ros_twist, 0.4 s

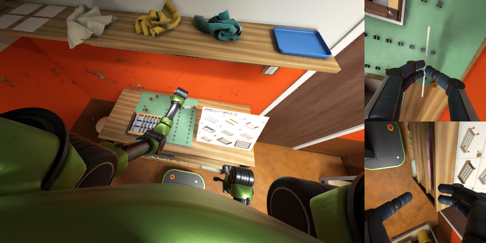R 187 -223 971, 38 0 -93, 93 -1 38, 45, tips 0 -32 130, 12 31 130, -12 30 130. L 657 116 930, 0 -1 -100, 99 16 0, 0, tips 0 7 145, 12 -8 146, -12 -8 146. Base. Camera 95 10 1754, 45 8 -89, 18 -98 0

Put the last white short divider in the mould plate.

right_twist: {linear: {x: 0.000, y: 0.000, z: 0.000}, angular: {x: 0.00, y: 0.00, z: 0.00}}
right_gripper: {position: 0.045}
right_thumb: {thumb_x: 0.000, thumb_y: 0.000, thumb_z: 0.000}
right_index: {index_x: 0.000, index_y: 0.000, index_z: 0.000}
right_middle: {middle_x: 0.000, middle_y: 0.000, middle_z: 0.000}
left_twist: {linear: {x: -0.118, y: 0.208, z: -0.001}, angular: {x: -0.02, y: 0.04, z: 0.89}}
left_gripper: {position: 0.000}
left_thumb: {thumb_x: 0.000, thumb_y: 0.000, thumb_z: 0.000}
left_index: {index_x: 0.000, index_y: 0.000, index_z: 0.000}
left_middle: {middle_x: 0.000, middle_y: 0.000, middle_z: 0.000}
cmd_vel: {linear: {x: 0.000, y: 0.000}, angular: {z: 0.000}}
